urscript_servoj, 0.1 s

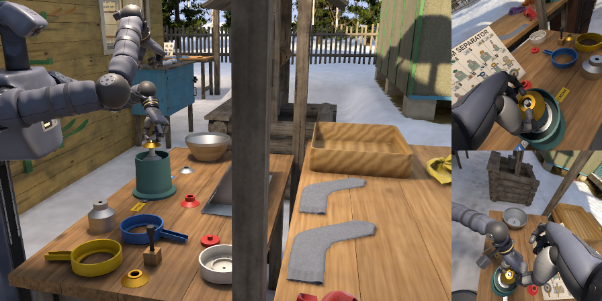R joints 97 2 -51 86 83 -91 44, 435 147 469, -23 21 -95, 68 73 0, 27, tips 17 18 106, 16 76 107, 6 43 74, -10 40 66, -22 39 59. L joints 50 59 -46 123 86 -66 17, 434 142 202, -21 -24 -95, -73 68 -1, 18, tips 17 -24 107, 17 -69 108, 6 -45 63, -10 -42 56, -22 -42 51. Torso joints 639. Base. Camera 669 -1314 614, 3 96 -29, 100 -3 -1
servoj([1.6896, 0.0275, -0.8881, 1.5085, 1.4520, -1.5808, 0.7666]) # right
rq_move(184) # right
set_thumb([0.017, 0.018, 0.106]) # right
set_index([0.016, 0.076, 0.107]) # right
set_middle([0.006, 0.043, 0.074]) # right
set_ring([-0.010, 0.040, 0.066]) # right
set_little([-0.022, 0.039, 0.059]) # right
servoj([0.8807, 1.0302, -0.8096, 2.1437, 1.5021, -1.1599, 0.2955]) # left
rq_move(206) # left
set_thumb([0.017, -0.024, 0.107]) # left
set_index([0.017, -0.069, 0.108]) # left
set_middle([0.006, -0.045, 0.063]) # left
set_ring([-0.010, -0.042, 0.056]) # left
set_little([-0.022, -0.042, 0.051]) # left
set_torso([0.639])
set_base([0.000, 0.000, 0.0000])

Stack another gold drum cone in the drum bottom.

set_middle([0.006, 0.043, 0.075]) # right
set_little([-0.021, 0.039, 0.059]) # right
servoj([0.8367, 1.0320, -0.8252, 2.1374, 1.4692, -1.1207, 0.2735]) # left
rq_move(248) # left
set_thumb([0.017, -0.031, 0.105]) # left
set_index([0.018, -0.059, 0.105]) # left
set_middle([0.006, -0.044, 0.063]) # left
set_ring([-0.011, -0.043, 0.056]) # left
set_little([-0.021, -0.041, 0.052]) # left
set_base([0.000, 0.000, -0.0002])
